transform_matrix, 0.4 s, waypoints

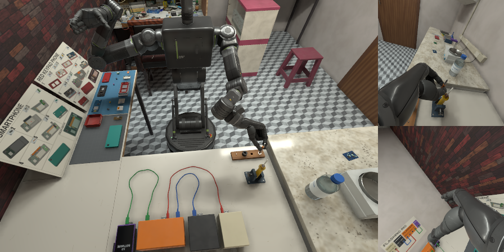R 309 -384 515, 94 32 -13, 34 -90 26, 96, tips 15 -12 123, 21 106 124, 4 106 125, -13 107 122, -28 104 102. L 695 269 189, 78 26 -58, 31 -95 0, 0, tips 15 -38 125, 16 -57 126, 7 -44 69, -10 -41 61, -21 -40 56. Base. Camera 1042 -23 798, -61 1 -79, 4 100 -2
right matrix: 0.033 0.340 0.940 0.309 0.289 -0.903 0.317 -0.384 0.957 0.261 -0.128 0.515; gripper: 0.096; thumb: 0.015 -0.012 0.123; index: 0.021 0.106 0.124; middle: 0.004 0.106 0.125; ring: -0.013 0.107 0.122; little: -0.028 0.104 0.102
left matrix: 0.549 0.313 0.775 0.695 0.180 -0.950 0.256 0.269 0.816 -0.001 -0.578 0.189; gripper: 0.000; thumb: 0.015 -0.038 0.125; index: 0.016 -0.057 0.126; middle: 0.007 -0.044 0.069; ring: -0.010 -0.041 0.061; little: -0.021 -0.040 0.056
base: 0.000 0.000 0.000

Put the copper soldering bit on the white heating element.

right matrix: 0.031 0.340 0.940 0.309 0.289 -0.903 0.317 -0.384 0.957 0.262 -0.127 0.515
left matrix: 0.546 0.311 0.778 0.703 0.179 -0.950 0.255 0.274 0.818 0.000 -0.575 0.190; thumb: 0.016 -0.045 0.123; index: 0.017 -0.051 0.124; middle: 0.007 -0.044 0.070
